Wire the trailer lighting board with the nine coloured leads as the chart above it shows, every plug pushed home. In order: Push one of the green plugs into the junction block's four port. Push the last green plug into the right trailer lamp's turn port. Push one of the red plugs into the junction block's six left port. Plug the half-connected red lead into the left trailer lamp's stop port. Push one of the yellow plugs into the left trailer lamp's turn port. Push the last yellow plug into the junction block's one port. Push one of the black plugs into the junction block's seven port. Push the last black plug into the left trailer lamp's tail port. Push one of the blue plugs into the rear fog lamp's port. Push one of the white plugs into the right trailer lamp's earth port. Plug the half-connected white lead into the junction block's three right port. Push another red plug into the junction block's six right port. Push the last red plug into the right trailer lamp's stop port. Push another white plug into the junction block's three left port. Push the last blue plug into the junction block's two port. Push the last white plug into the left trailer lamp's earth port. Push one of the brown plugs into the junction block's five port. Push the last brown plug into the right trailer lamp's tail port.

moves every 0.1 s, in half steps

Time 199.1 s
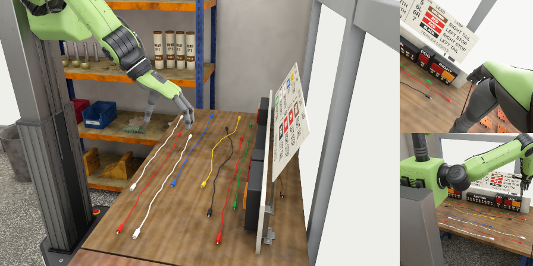C526 R478584444500600500598500482096t515488623i521606624m504606625r487607622e406484461

hold
E490498
E464493
E432487
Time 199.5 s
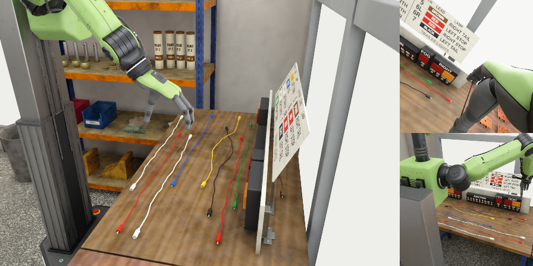C526 R478584444500600500598500482096t515488623i521606624m504606625r487607622e406484461

E408482
E403481
E421484
hold
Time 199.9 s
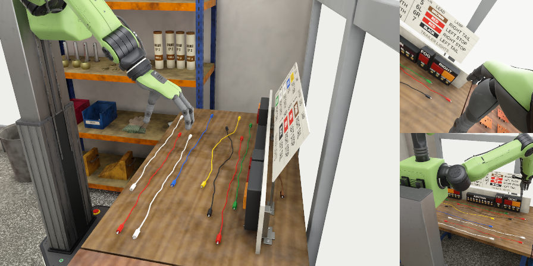C526 R478584444500600500598500482096t515488623i521606624m504606625r487607622e406484461

hold
hold
hold
hold
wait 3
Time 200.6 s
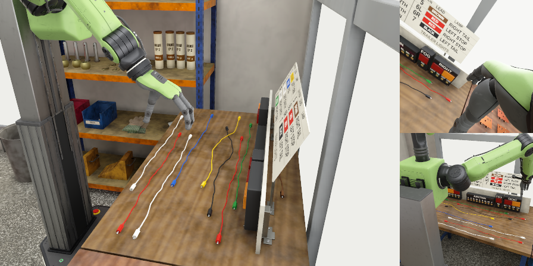C526 R478584444500600500598500482096t515488623i521606624m504606625r487607622e406484461

Ri498500500m500487500r500495501
Ri496500500m500461491r500472499
Ri495500500m501444468r501440477
Rm502454454r502442452
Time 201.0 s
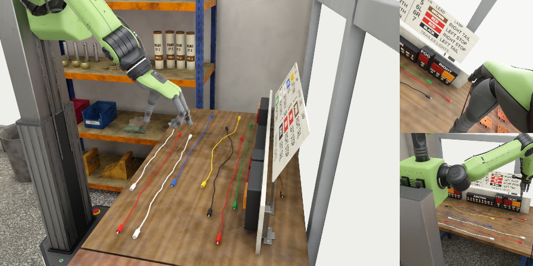C526 R478584444500600500598500482078t515488623i517605624m505556605r485558611e406484461

Ri498500500m502477460r505467452
Rm501494479r503492468
Rr500499488
Rr500500494
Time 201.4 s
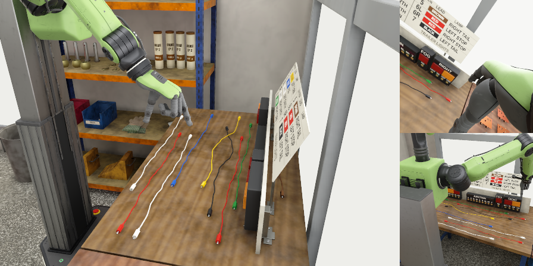C526 R478584444500600500598500482072t515488623i516605624m506544575r490540568e406484461

R498500501500504497500t500506501i500494501
R491500501500512490500t500512501i500489501
R478506503503522483500t500513501i500488501
R455520502505534477500t500511498i499487493
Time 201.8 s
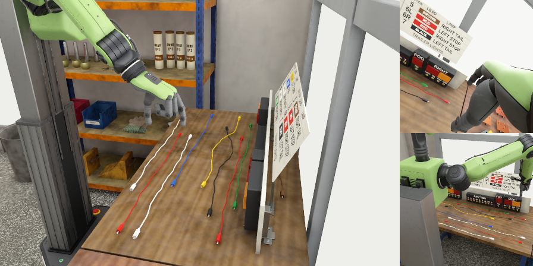C526 R476585444509600501595492470053t515500624i516593625m506544575r490540566e402484459

R434534503509546474500t500511492i500486487
R415546504513552476500t501513483i501487483
R404554507515554480500t500510485i501490489
R401558509516554484500t500511490i501490495
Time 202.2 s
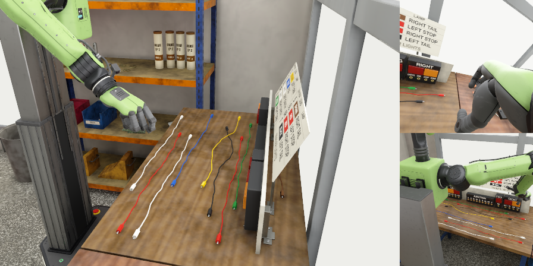C526 R458595445526596503575482436029t516515609i516576608m506544575r490540566e382496450

R399556510515554490500t501511496i501491499
R398554509513554491500t501510499i500495500
R397552510513556494500t500502499i500497500
R395548511513556494500t500499500
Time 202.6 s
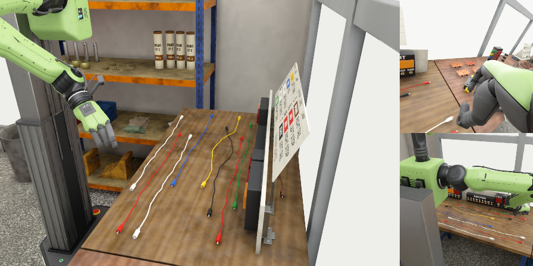C526 R437606447533594501542486410017t517524606i517569608m506544575r490540566e363513447

R393546512511558495500t500499500
R396542513509560496500t500499500
R402536514508560497500t500504499i501495498m500500498r500500499
R412532514508560497500t500501500i500499500m500500499r500499500
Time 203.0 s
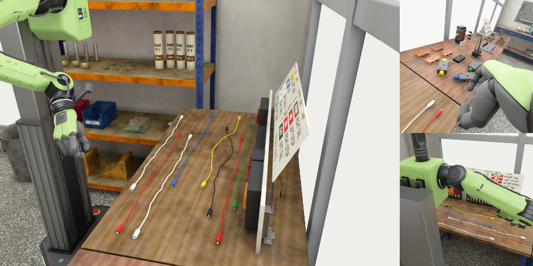C526 R415615449536593492499492400015t517525606i517566607m506543574r490540566e342533453

R425528512507560495500t501505499i501496499m500500499r500500499
R441524510504558495500t501501500i500502501m500500501r500500501
R460518509502552496500
R477510506502540496500t500499501
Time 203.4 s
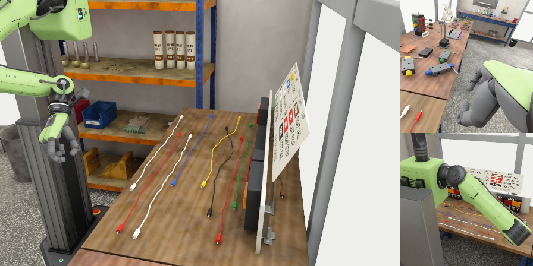C526 R404619451534592481460496409014t518527606i518567608m506543574r490540566e331551465

R491504504500526497500
R497500500500512497500
hold
R500500500500500500500
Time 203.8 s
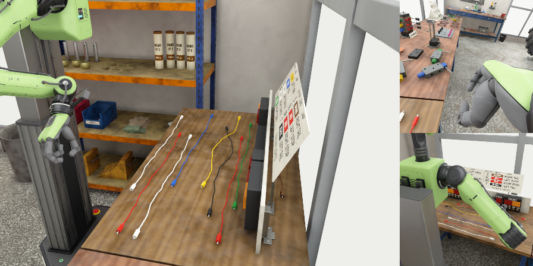C526 R403619451534592478452497412014t517526607i518567608m506543574r490540566e331556468

R500500500
hold
R502502499
R500510500e500512500
R501524502e500526500
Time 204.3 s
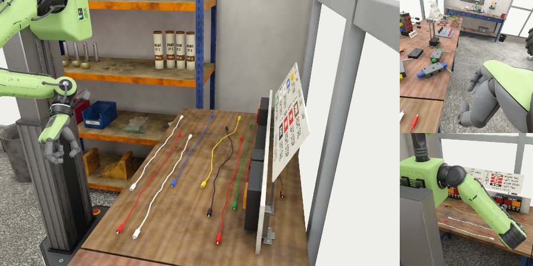C526 R403620451533592478452497412014t517526607i518567608m506543574r490540566e331557469

R501538502e500540500
R501550502e500548503
R501556502e498552504
R501552502e500550503
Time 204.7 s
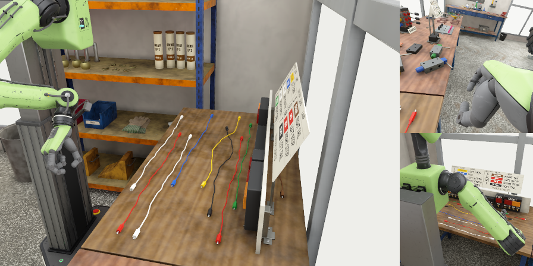C526 R403630451533592479452497412014t517526607i518567608m506543574r490540566e331566469

R500548503e500548503
R500548503e498546501
R501548502e500546500
R500548500e500546500
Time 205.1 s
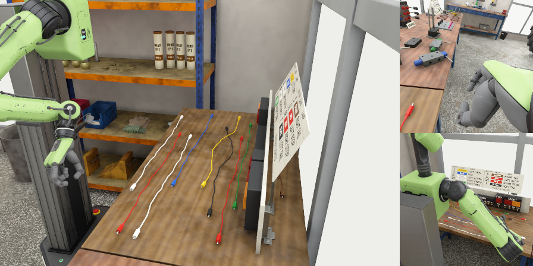C526 R403641451533592479452497412014t517526607i518567608m506543574r490540566e331576469

R501546502e500546500
R500544503e500544500
R501538502e500542497
R500528500e502532496
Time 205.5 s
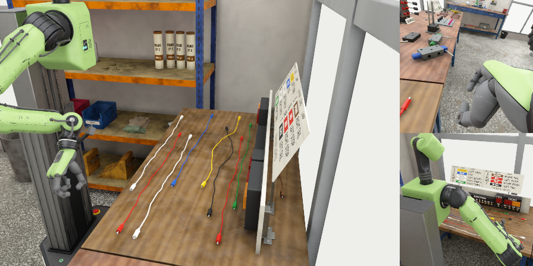C526 R403650451533592479452497412014t517526607i518567608m506543574r490540566e331586469

Re500516497
R500502500
hold
hold
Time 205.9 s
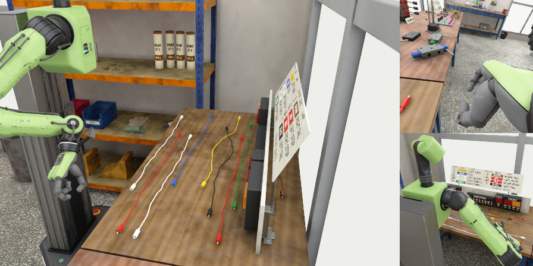C526 R403651451533592478452497412014t517526607i518567608m506543574r490540566e331588468

hold
B503500500
B513500500
B527500500
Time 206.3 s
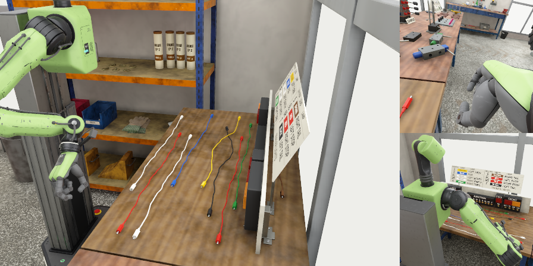C526 R406651451534592478452497412014t517526607i518567608m506543574r490540566e333588468

B542500500
B552500500
B558500500
B559500500
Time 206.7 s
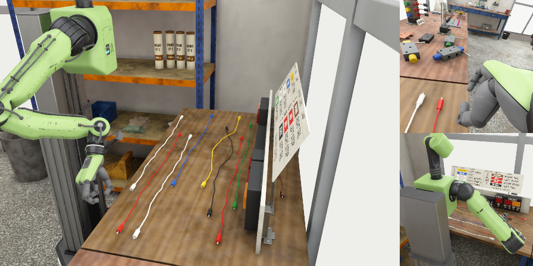C526 R429652446533592478452497412014t517526607i518567608m506543574r490540566e353588464

B556500499
B548500499
B536500500
B522500500
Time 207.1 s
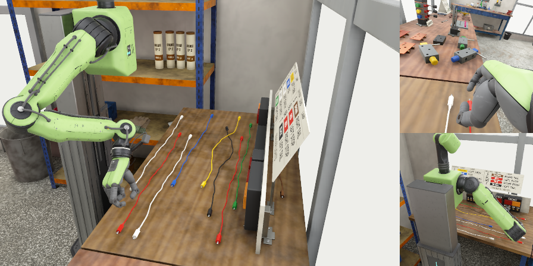C526 R448652443533592478452497412014t517526607i518567608m506543574r490540566e373588461

B508500501
B500500505
B498500512
B500500519
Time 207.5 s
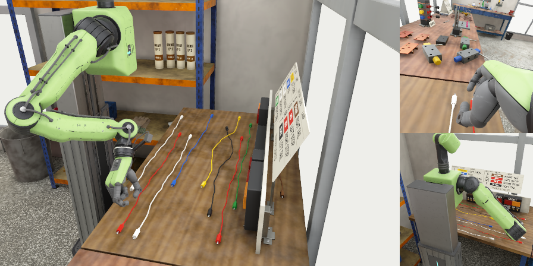C526 R449651444534592479454497411014t517526607i518567608m506543574r490540566e376588460

B501500526
R506500501 B502500533
B502500540
B502500546
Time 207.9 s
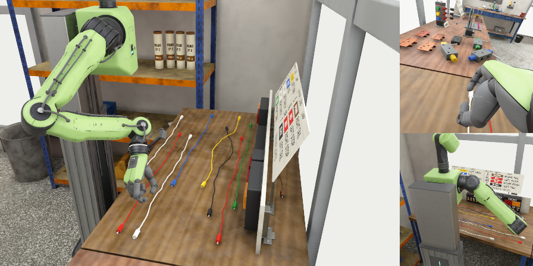C526 R463651450536592483463497407014t517526607i518567608m506543574r490540566e387588458

B502500551
B502500556
B503500562
R501500502 B503500567
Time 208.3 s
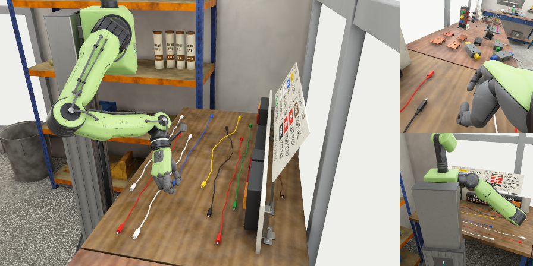C526 R484651462538592489480497402014t517526607i518567608m506543574r490540566e406588457

B503500571
B503500575
B503500578
B503500581
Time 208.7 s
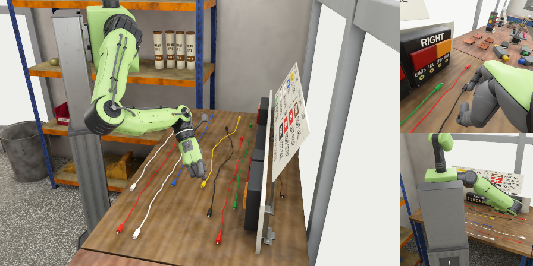C526 R507651482540592498502497400014t517526607i518567608m506543574r490540566e432588461

B503500583
R500500502 B503500585
B504500587
B504500588
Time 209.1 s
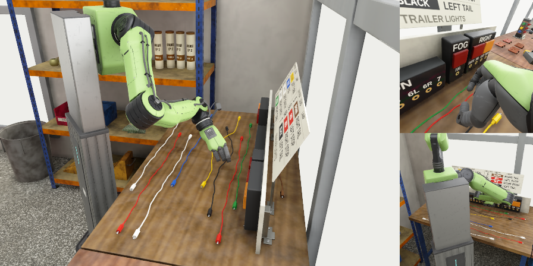C526 R527651511539592508527497404014t517526607i518567608m506543574r490540566e459589471

B504500587
B503500587
B503500586
B503500584
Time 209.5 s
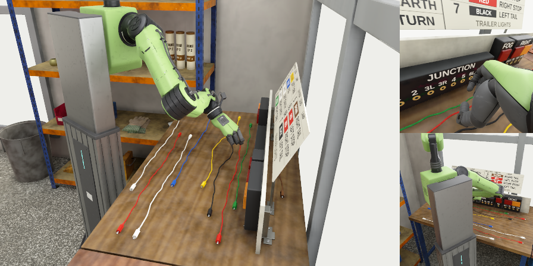C526 R539651544535592517550497414014t517526607i518567608m506543574r490540566e483589489

B504500582
B503500579
B503500576
B503500572
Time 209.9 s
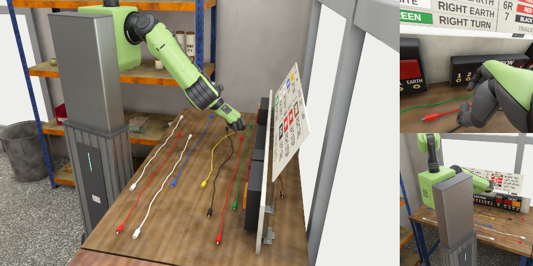C526 R542652576530592525569497428014t517526607i518567608m506543574r490540566e501589510

B503500567
R500500500 B503500562
B503500557
B502500551
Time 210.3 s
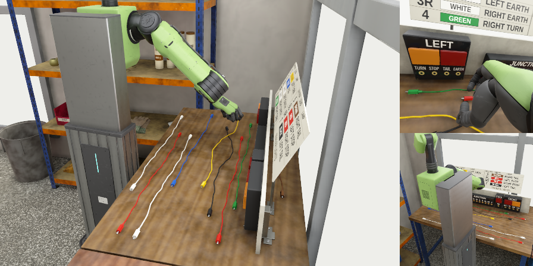C526 R539652601526592530581497441014t517526607i518567608m506543574r490540566e511589529

B502500545
B501500539
R500500497 B501500532
B501500526
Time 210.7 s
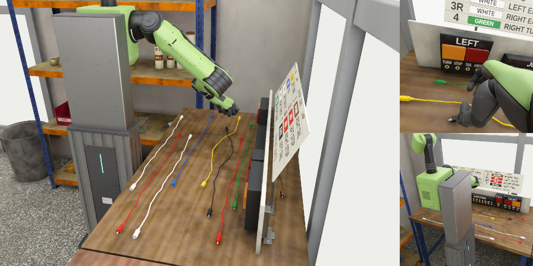C526 R536652615522592533587497450014t517526607i518567608m506543574r490540566e516588542

B501500519
B501500512
R499498498 B501500505
hold
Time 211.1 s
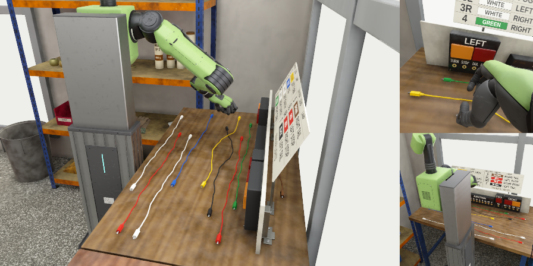C526 R534651619521592533588497453014t517526607i518567608m506543574r490540566e518588547

hold
R500500500
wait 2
R508504501502508499500
R522508504503518498500
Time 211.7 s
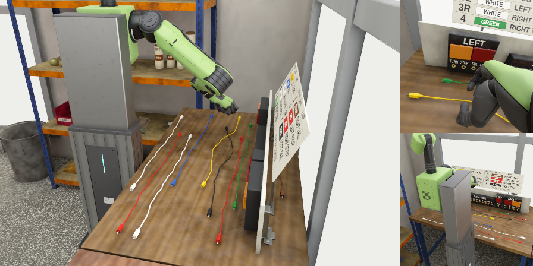C526 R536652619523591533586497450014t517526607i518567608m506543574r490540566e517589547

R543516506505526494500
R565522509504530492500
R579526508504534492500
R583530508504538492500
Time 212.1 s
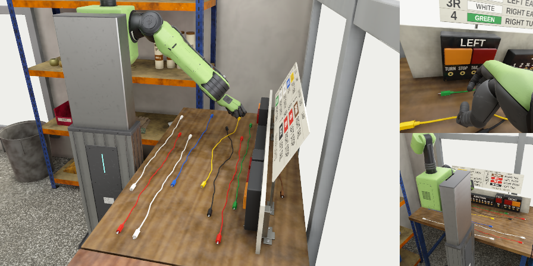C526 R550657621535589530572494431014t517526607i518567608m506543574r490540566e515596553

R577534505504538495500
R566534503503534498500
R546530502503528500500
R526524502501520502500
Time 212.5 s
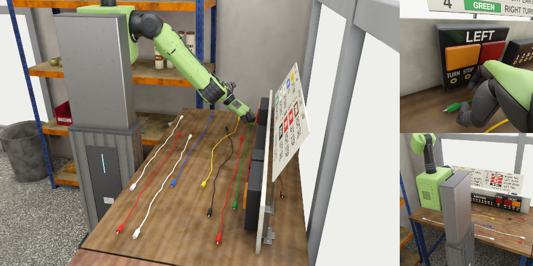C526 R562664622542588522554495416014t517526607i518567608m506543574r490540566e512604563

R513512501
R504504499500504500500
hold
hold
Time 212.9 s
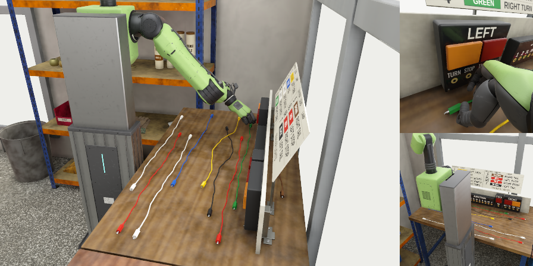C526 R564665622542588521551495414014t517526607i518567608m506543574r490540566e511605566

R502510506500500503500
R505524511500498507500
R508532514500498507500
R506532513502498506500
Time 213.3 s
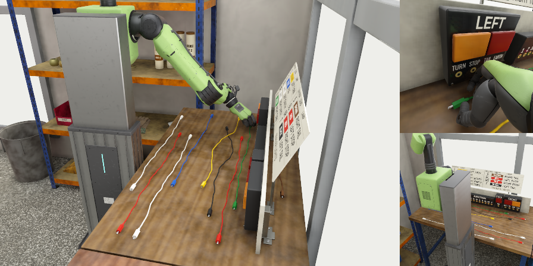C526 R565671624538590521552498415014t517526607i518567608m506543574r490540566e510607568

R501526509502500506500
R500520503
R498512501501500502500
hold
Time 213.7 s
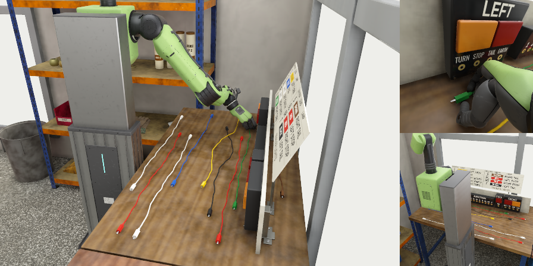C526 R565674625536591522552500415014t518527606i518567608m506543574r490540566e508609571

hold
Rt500504500i500496500
Rt500504499i500497499m500500499r500500499
Rt500507497i501493497m500500497r500500497
R502500499t501510496i502491496
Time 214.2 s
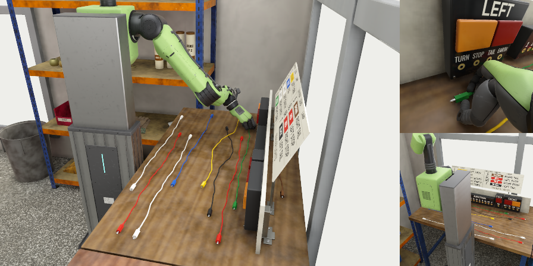C526 R564674625536591522552500415008t518531605i518564607m506543573r490540565e508609571

Rt500507497i501493497m500500497r500500497
Rt500502500i500499500m500500497r500500497
Rt500501501i500499501m500500497r500500497
Rm500500497r500500497
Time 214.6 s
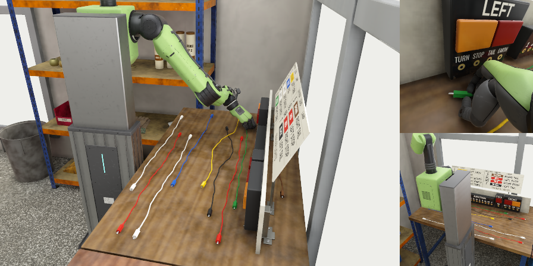C526 R565674624536591522552500415001t518535604i519560606m506543569r490540561e508609570

Rt500503500i500497500m500500497r500500497
Rt500504499i500496499m500500497
Rm500500497r500501497
Ri501496499
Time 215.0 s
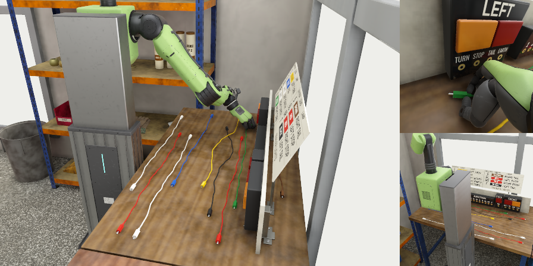C526 R565674624536591522552500415000t518536605i518559607m506543565r490541558e508609571

Rm500501498
Rt501504498i501495498r500501499
Rt501505498m500501499
Rr500502499
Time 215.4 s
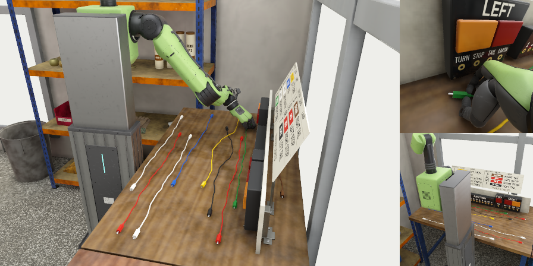C526 R565674624536591522552500415001t518536606i519559607m506544563r490542556e508609571

hold
hold
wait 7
R500498500t500502499i500498499
Rt499500500i500499500
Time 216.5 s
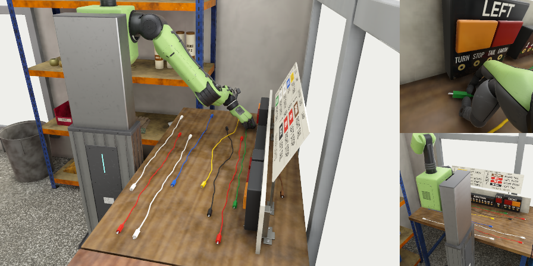C526 R565674624536591522552500415001t518536606i518559607m506545563r490543555e508609571

Rt500498500i500502500
Rt500497501i500503500
Rt501497501i500503500
Rt500498500m500500501r500499501
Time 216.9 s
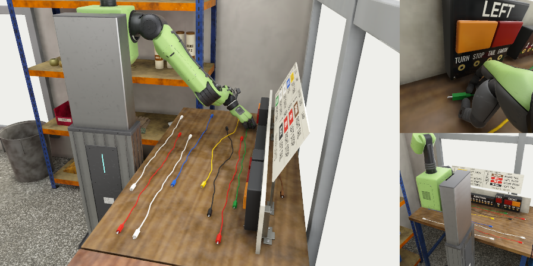C526 R565674624536591522552500415005t518533607i518562607m506545563r490543555e508609570

Rt500498499i499502500m500499505r500498505
Rm500498507r500497506
R498498501t500498500m500499507r500498507
Rm500500506r500499505
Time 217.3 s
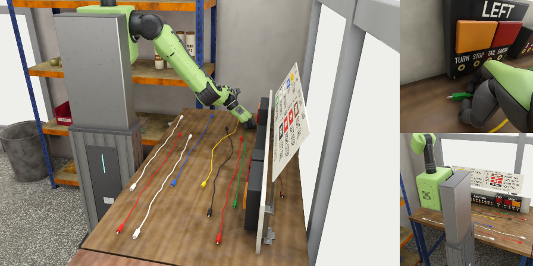C526 R565674625536591522552500415007t518531606i518563607m506543571r490540563e508609570

R499500498m500500502r500500504
R495502493m500500502
R495502493t500502500m500501502
Rt500504499i500497499m500501501
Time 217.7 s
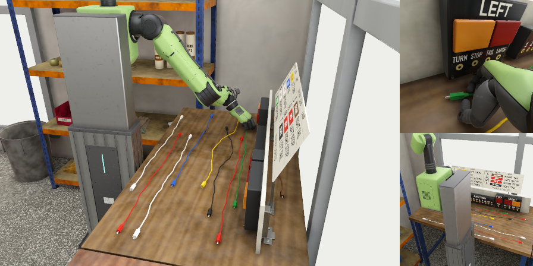C526 R564674624536590522552500415007t518531606i518563607m506543573r490540565e508609570

Rt500503500i500497500m500501501
Rt500501500i500499500
Rt501504498i501495498m500500499r500500499
R497500500t500500501i500499500m500500501r500500501
Rt500503499i501495499m500500499r500500499
